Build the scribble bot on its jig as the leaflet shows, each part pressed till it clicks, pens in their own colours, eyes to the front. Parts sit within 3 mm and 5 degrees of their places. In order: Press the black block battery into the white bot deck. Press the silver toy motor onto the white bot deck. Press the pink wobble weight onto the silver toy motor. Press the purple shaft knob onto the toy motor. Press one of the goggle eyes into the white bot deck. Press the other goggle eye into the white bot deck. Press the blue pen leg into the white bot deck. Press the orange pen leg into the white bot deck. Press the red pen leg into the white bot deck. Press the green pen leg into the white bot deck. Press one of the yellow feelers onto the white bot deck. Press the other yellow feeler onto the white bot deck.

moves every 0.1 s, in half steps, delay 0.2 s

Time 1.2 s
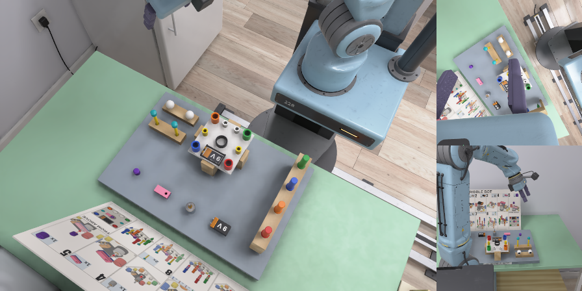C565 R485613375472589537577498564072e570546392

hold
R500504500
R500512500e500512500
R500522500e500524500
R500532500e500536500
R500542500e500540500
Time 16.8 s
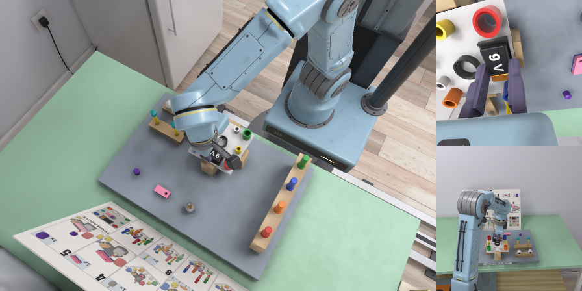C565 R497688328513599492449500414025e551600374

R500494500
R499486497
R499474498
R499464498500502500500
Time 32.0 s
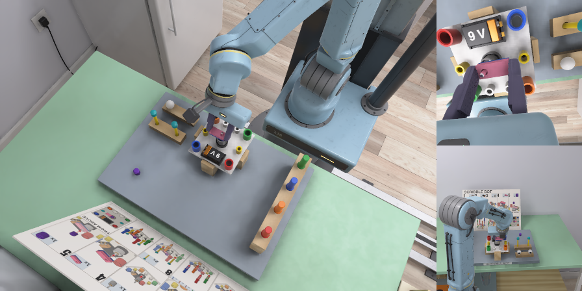C565 R498681343480592466415501552039e571594393

hold
hold
R500500500500500500510
R500500500500500500505
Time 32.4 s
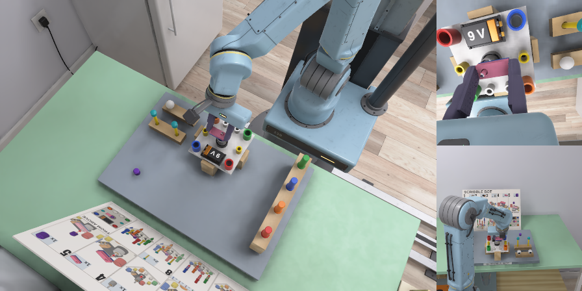C565 R498681343480593468414500552039e572594393

hold
hold
R500498500
R500494500
R498482499
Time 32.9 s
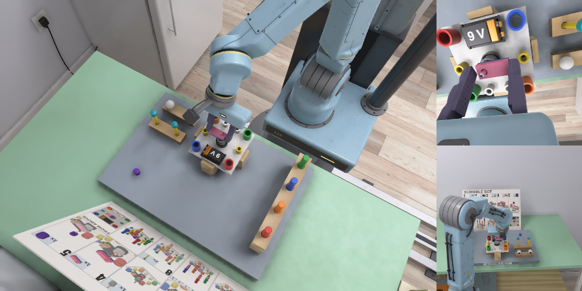C565 R498681343480593468414500552044e571594393

R496464501
R479460494500496500500
R449474482500490500500
R421498470500484500500
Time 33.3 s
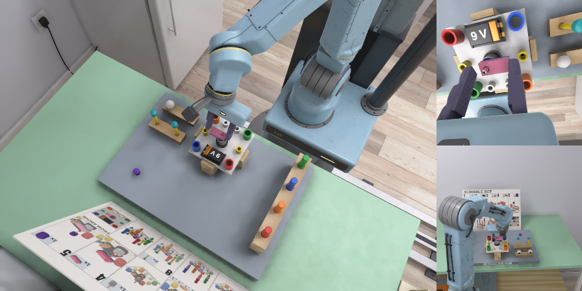C565 R497676343480593468414500552044e573594395

R410524466500482500500
R406540465500482500500
R406544467500480500500
R406542467499480502500
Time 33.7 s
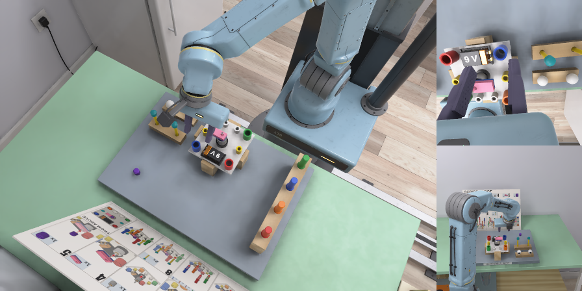C565 R485674338483593466410500544044e561596383

R404544466499480502500e403550455
R410544466498482501500
R415544470497484501500
R433540473499486502500
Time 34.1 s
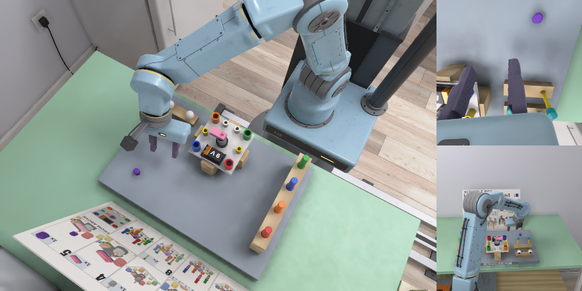C565 R465684330489593464405500530044e540606369

R459534483500490500500
R480522492
R492510498
hold
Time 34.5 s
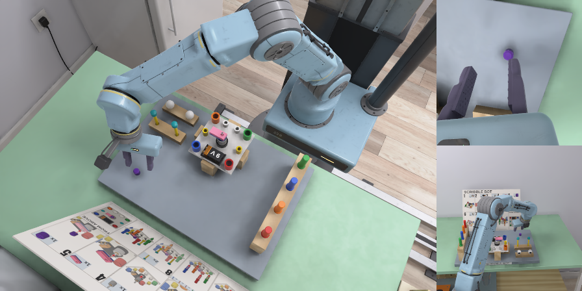C565 R448694324493592462402500518044e525616363

hold
hold
R501514498499500502480
R501530498
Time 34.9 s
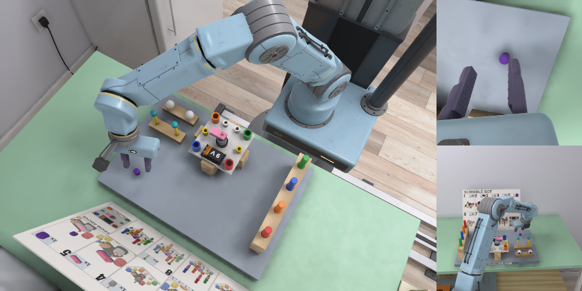C565 R447695324493592462402500518044e523617363

R501538498
R500536500
R502528501
R502518501
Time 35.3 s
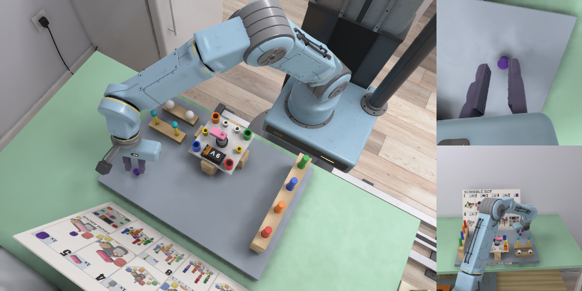C565 R447700323492592462402499518024e522618362

hold
R500502500
hold
hold
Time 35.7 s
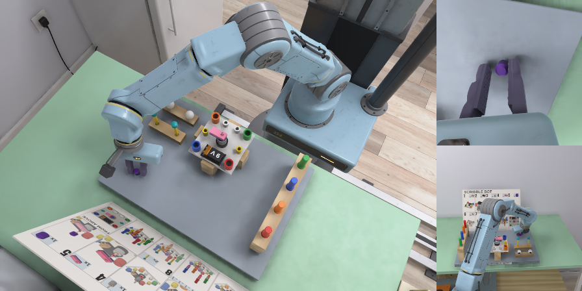C565 R447705323492592462402499518024e521619362

R500500500500500500476
hold
hold
hold
hold
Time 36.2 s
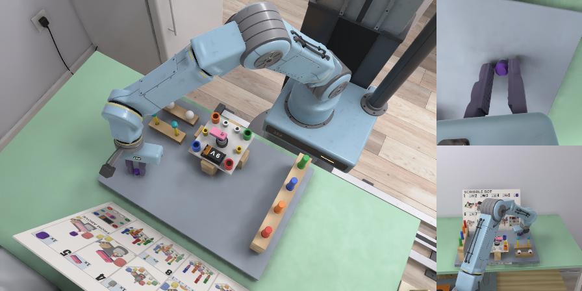C565 R447705323492592462402499518020e521619362

hold
R500496500
R500480500
R502460501
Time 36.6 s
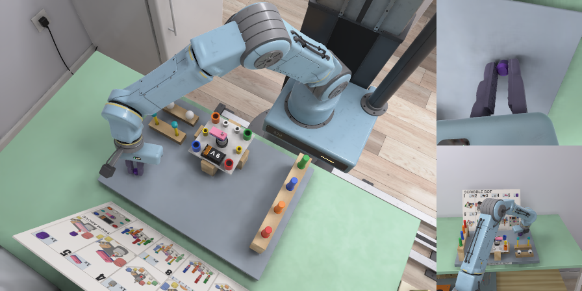C565 R447705323492592462402499518015e521619362

R508434502
R517416505
R543416511
R566428518
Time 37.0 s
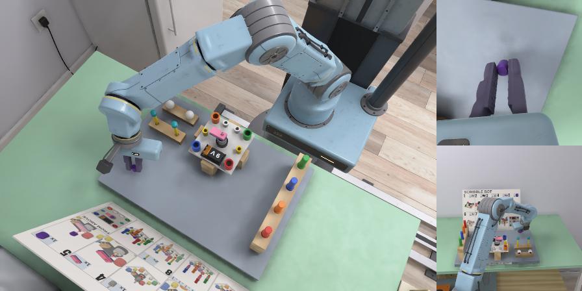C565 R448696324492592462402499518015e524616363

R585448524
R595468525
R601476527501500498500
R601478527
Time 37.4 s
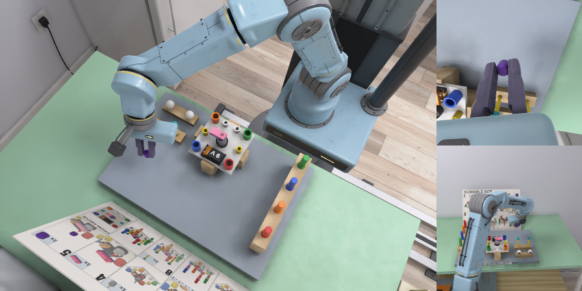C565 R461680327492592462402499518015e539606369

R602478527
R599478526
R595480525
R587486523
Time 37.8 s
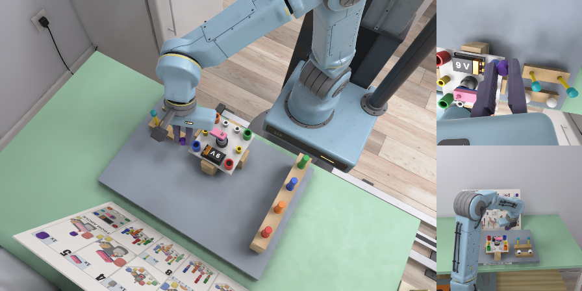C565 R480676332492592462402499518015e557597381

R564498518
R539510510
R518510503
hold
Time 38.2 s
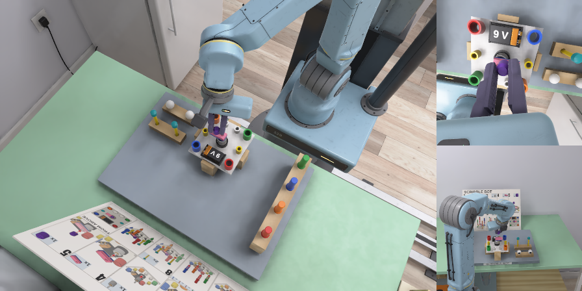C565 R501672338492592462402499518015e572594393

hold
hold
R499508502
R499516502
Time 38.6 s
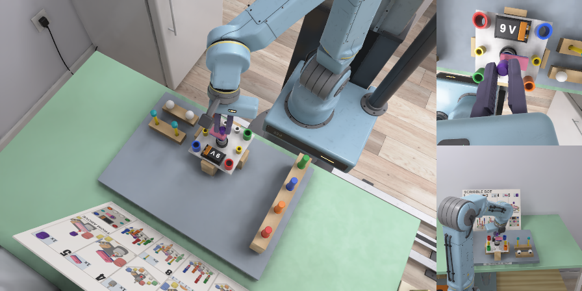C565 R503673339493592462402500518015e573594394

R500520500
R500520500
R500518500
R500516500
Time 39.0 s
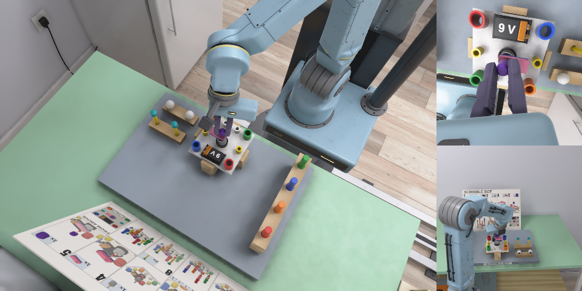C565 R503676339493592462402500518015e572594394

R500516500
R500514500
R500508500
R500502500
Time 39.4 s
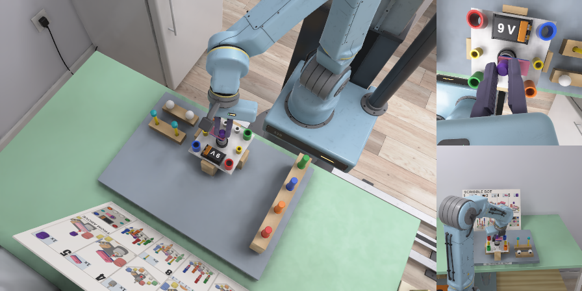C565 R503678339492592461402500518015e571594393

R500500500
hold
hold
R500500500500500500514
hold
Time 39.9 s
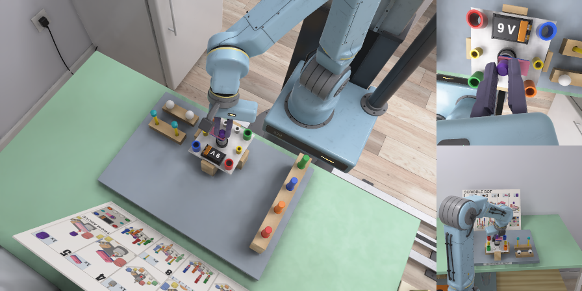C565 R503678339493592462402500518015e571594393

hold
hold
hold
hold
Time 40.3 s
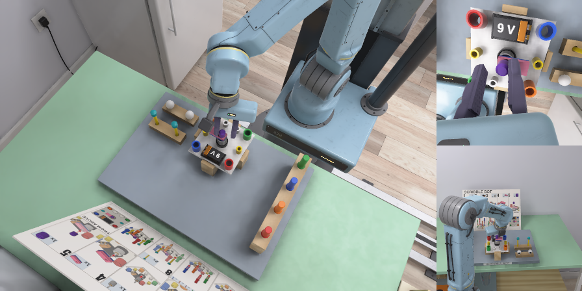C565 R503678339493592462402500518029e571594393

R500498500
R500492500
R498482501
R498468501
R488468511500494500500
R468476528502486501500
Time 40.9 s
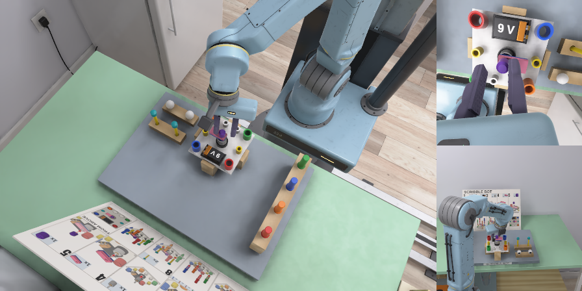C565 R503676339493592462402500518029e572594393

R447498544504478499500
R435520553504472499500
R430536556504470499500
R429540560504468501500
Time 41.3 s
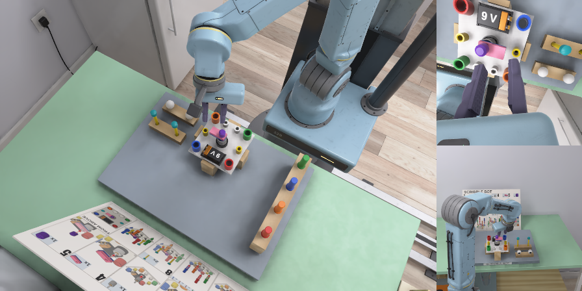C565 R494672346497593463400499506029e569594392

R429538560502468501500
R429538560502468501500
R432538557502470501500e413530490
R438538552502474501500
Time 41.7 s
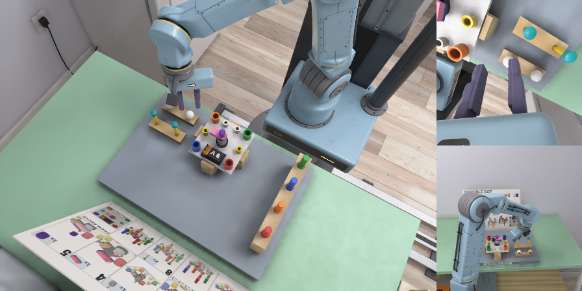C565 R479680359506594465402500482029e553598383

R452536542500480500500
R472532523500488500500
R488520511500494500500
R494508505
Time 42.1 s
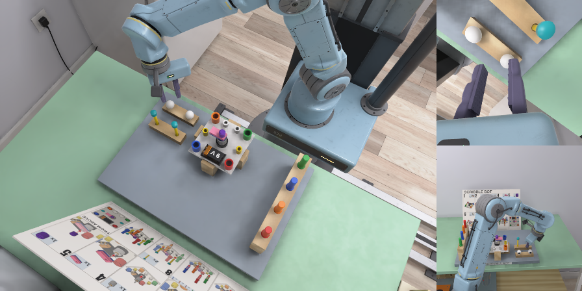C565 R467688369512594467406500465029e536605382

R498502501
hold
hold
R501514498
R499530498
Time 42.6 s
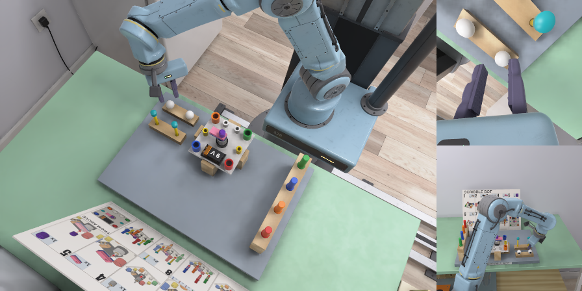C565 R465690370513594467407500463029e532606382

R499538498
R500536500
R504526501
R504516501
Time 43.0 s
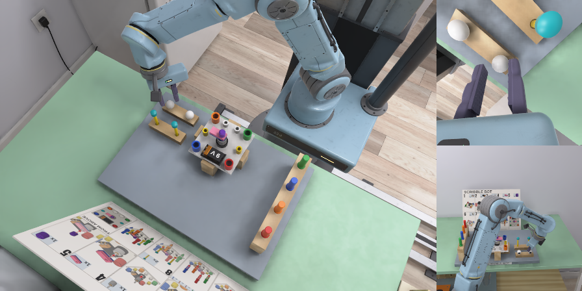C565 R465694370513594467407500463029e530608381

R502508501
hold
hold
hold
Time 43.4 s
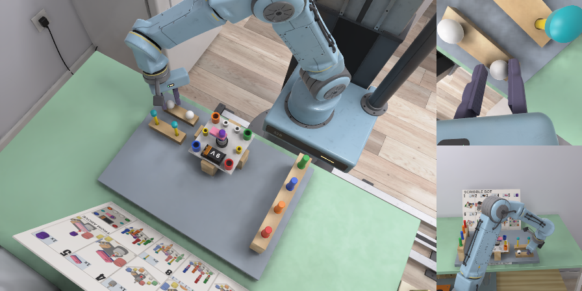C565 R466700370513594467407500463029e529608380

R500500500500500500471
hold
hold
hold
hold
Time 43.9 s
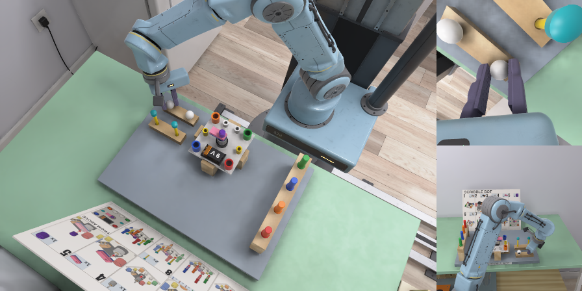C565 R466700370513594467407500463023e529608380

hold
R500490500
R500472500
R500450500
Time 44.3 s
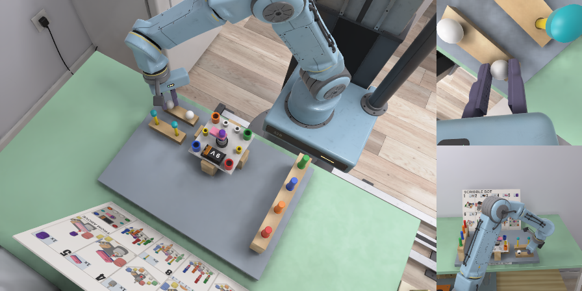C565 R466700370513594467407500463022e529608380

R500428500
R515420492
R537428480
R561450466
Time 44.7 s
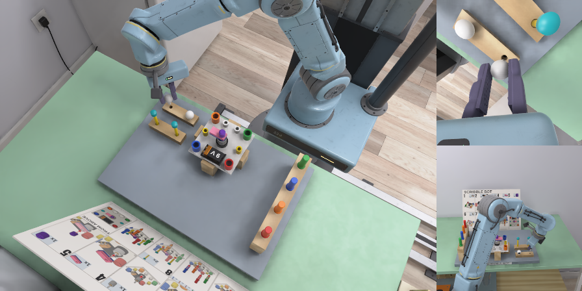C565 R466689370513594467407500463022e533606382

R577476459
R585492455
R590496452
R588496452
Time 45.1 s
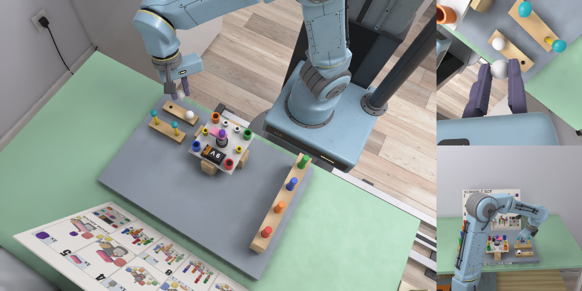C565 R478678363512594467407499463022e548600384

R588494452
R585496455
R579500460
R562506467
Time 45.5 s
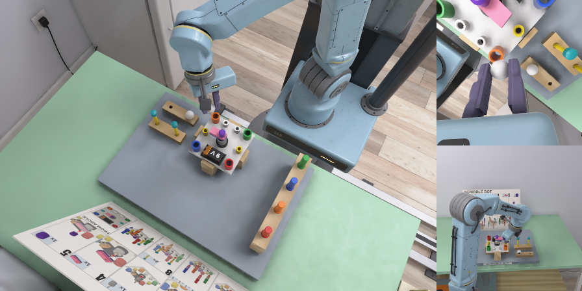C565 R495677354512594467407500463022e563595389

R541514477
R520514489
hold
hold
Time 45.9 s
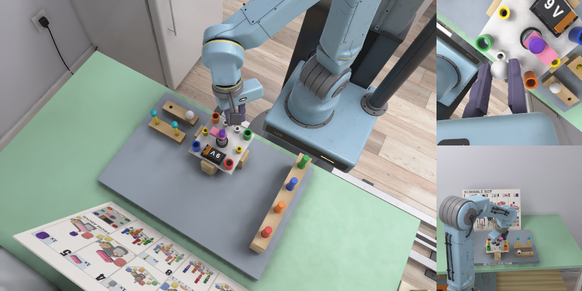C565 R511678346512594468407500463022e572594393

R500500500
hold
R500504500
R500510500
R500514500
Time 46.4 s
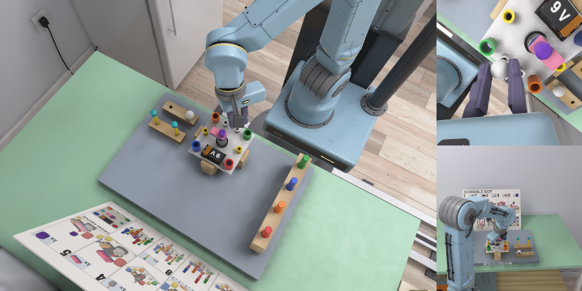C565 R512679346513594468407500463022e572594394

R499516502
R499518502
R500520500
R500516500
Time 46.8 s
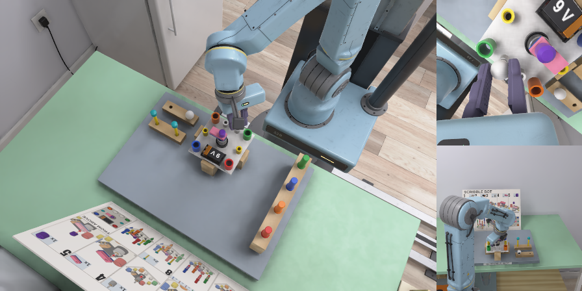C565 R512682346513594468407500463022e571594393

R500514500
R500518500
hold
R500512500
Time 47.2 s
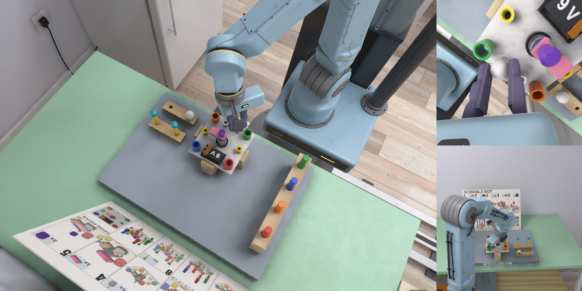C565 R512684346513594467407500463022e569594392

R500506500
R500502500
hold
hold
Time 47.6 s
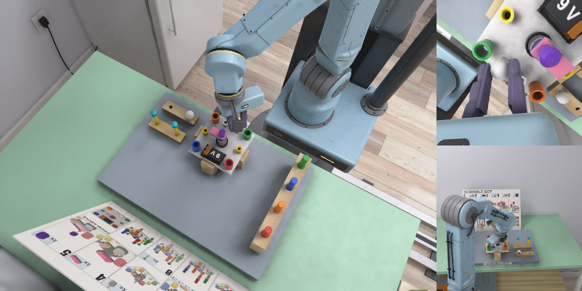C565 R512685346513594467407500463022e569594392

R500502500500500500510
R500502500500500500506
hold
hold
R502498501
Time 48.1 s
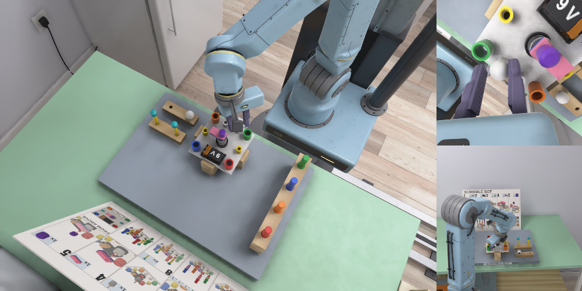C565 R512685346513594467407500464032e569594392

R500492500
R498480499
R500464500
R490450505
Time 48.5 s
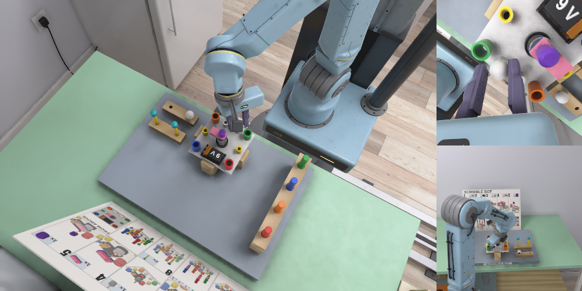C565 R512684346513594467407500464028e570594392

R471440514
R446460525502500501500
R426502536
R411534544
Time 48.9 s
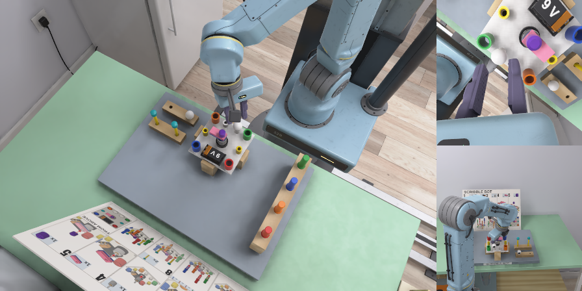C565 R510676346513594467407500463028e572594394

R409542545
R416546541502500501500
R428552536
R450552526
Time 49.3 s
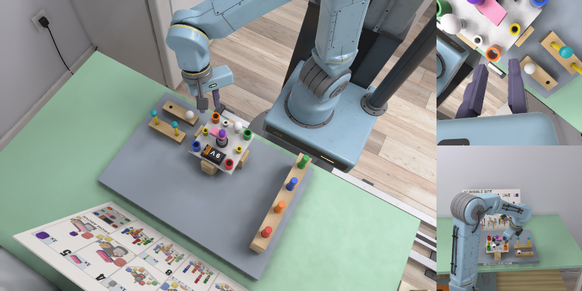C565 R494677354513594468407500463028e558596386

R472546515
R488532505
hold
hold
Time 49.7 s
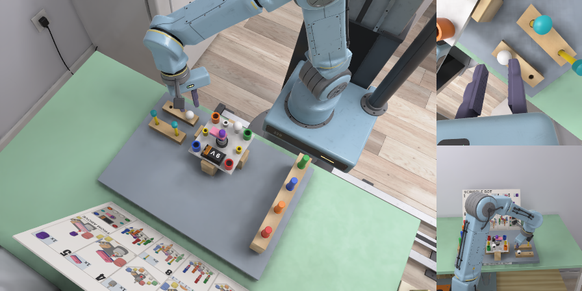C565 R480689361513594469407500463028e545601381

hold
hold
R502514501
R502530499
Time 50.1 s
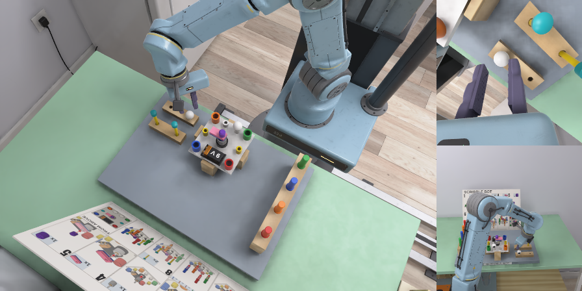C565 R479690362513594469407500463028e544601381

R501538498
R502536501
R503526503
R504516501
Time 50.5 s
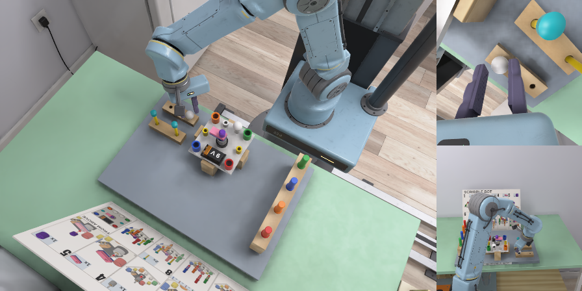C565 R480696361513594469407500463028e542602380

R502508501
hold
hold
hold
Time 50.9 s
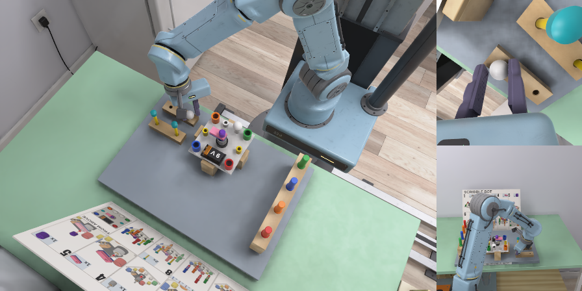C565 R480700362513594469407500463028e540603379

R500500500500500500472
hold
hold
hold
hold
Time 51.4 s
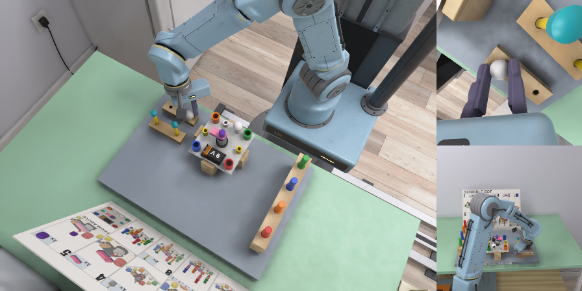C565 R480700362512594469407500463023e540603379

hold
R500490500
R500474500
R500454500
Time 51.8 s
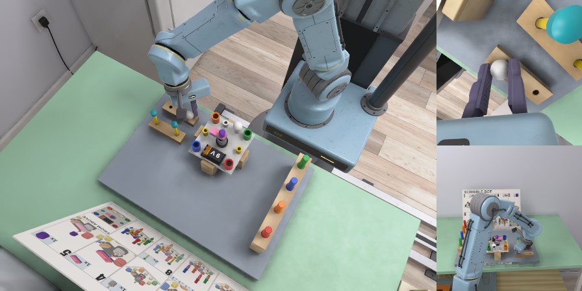C565 R480700362513594469407500463022e540603379

R501434498
R515424492
R537428482
R559442470
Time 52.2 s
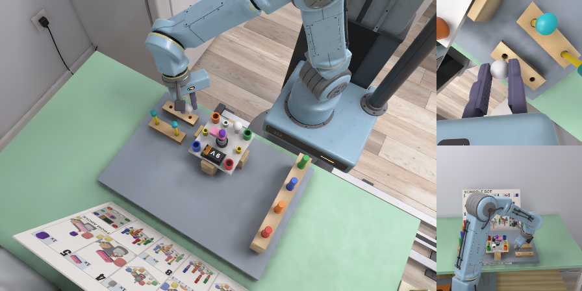C565 R480690362512594469407500463022e545601381

R576462465
R578482463
R573494466
R557504471
